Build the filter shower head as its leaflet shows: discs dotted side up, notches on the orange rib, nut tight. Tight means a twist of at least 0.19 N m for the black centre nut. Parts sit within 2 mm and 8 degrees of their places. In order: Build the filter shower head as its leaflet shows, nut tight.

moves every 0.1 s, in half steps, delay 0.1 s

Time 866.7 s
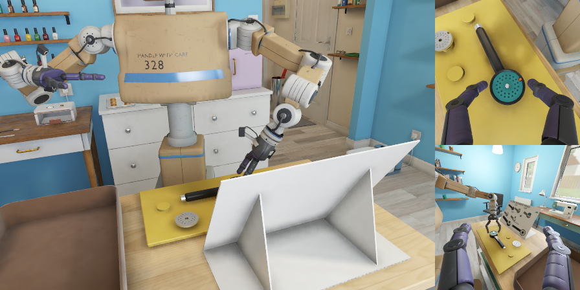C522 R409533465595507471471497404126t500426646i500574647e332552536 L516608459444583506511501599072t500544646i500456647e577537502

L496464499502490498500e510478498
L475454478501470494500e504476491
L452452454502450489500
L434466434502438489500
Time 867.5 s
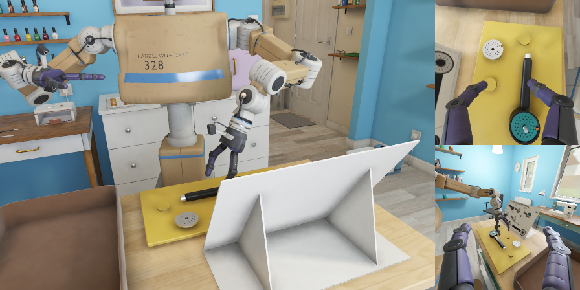C522 R409533465595507471471497404126t500426646i500574647e332552536 L497599439457587476450499586072t500544646i500456647e567536494

L426500427491436504500e394556482
L439510441491446506500e405560496
L455520456493456505500e427546504
L475526474495472503500e453534509
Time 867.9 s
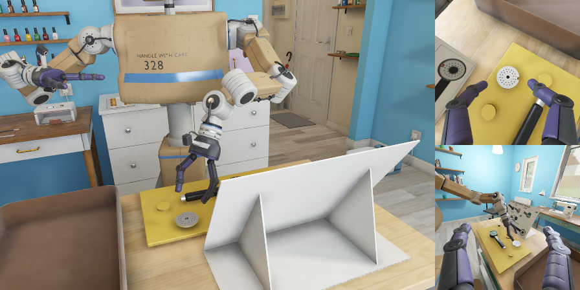C522 R409533465595507471471497404126t500426646i500574647e332552536 L484599425468585458420500561072t500544646i500456647e547544490

L490528490496486501500e474530513
L500520498e488524513
L500510502e494516509
L502502502498500500500e495512507
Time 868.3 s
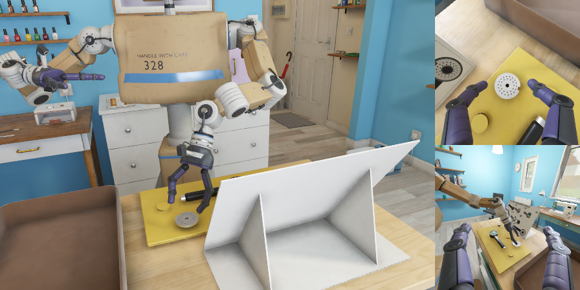C522 R409533465595507471471497404126t500426646i500574647e332552536 L480605421473584452413500550072t500544646i500456647e541550492

L503502504e495510507
Le495508505
hold
hold
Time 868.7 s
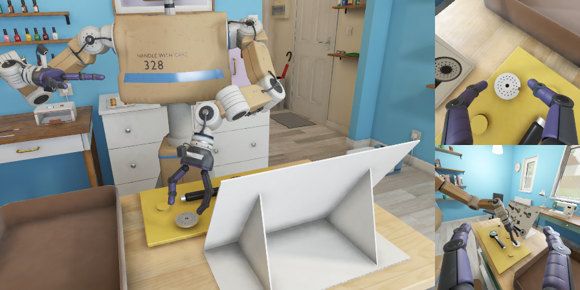C522 R409533465595507471471497404126t500426646i500574647e332552536 L480606421472583452413500550072t500544646i500456647e540553493

hold
L502508502
L502520502e494516511
L502530502498500500500e491524516
